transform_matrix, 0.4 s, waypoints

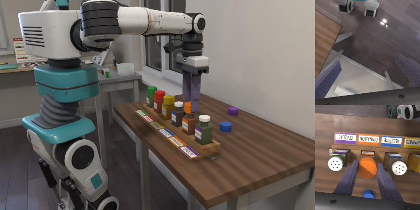R 187 -541 133, 0 0 -100, 43 90 0, 42. L 315 140 359, 0 0 -100, -30 95 0, 128. Base. Camera -468 -1007 412, 69 65 -33, 68 -73 -2
right matrix: -0.901 0.435 0.000 0.187 0.435 0.901 0.000 -0.541 0.000 0.000 -1.000 0.133; gripper: 0.042
left matrix: -0.954 -0.300 0.000 0.315 -0.300 0.954 0.000 0.140 0.000 0.000 -1.000 0.359; gripper: 0.128
base: 0.000 0.000 0.000

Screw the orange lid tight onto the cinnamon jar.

right matrix: -0.889 0.458 -0.001 0.187 0.458 0.889 0.001 -0.541 0.001 0.001 -1.000 0.120; gripper: 0.036
